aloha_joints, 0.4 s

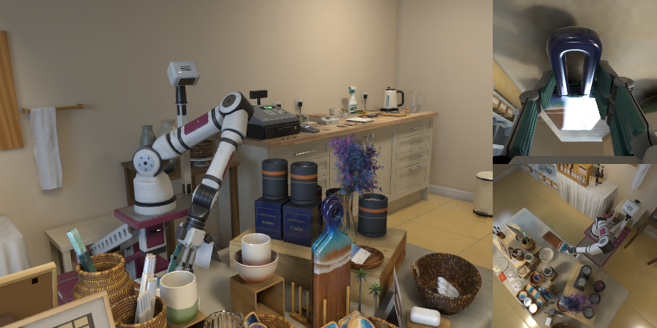R joints -42 58 -53 130 -128 -15 -136, 680 -137 38, 0 -50 -86, 100 0 0, 46. Torso joints 366. Camera 1748 -713 649, -76 62 -23, 64 77 -3
[-0.726, 1.006, -0.922, 2.265, -2.236, -0.271, -2.369, 0.39, 0.366]

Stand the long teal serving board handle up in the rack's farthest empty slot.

[-0.642, 0.753, -1.060, 2.251, -2.377, -0.485, -2.499, 0.31, 0.366]
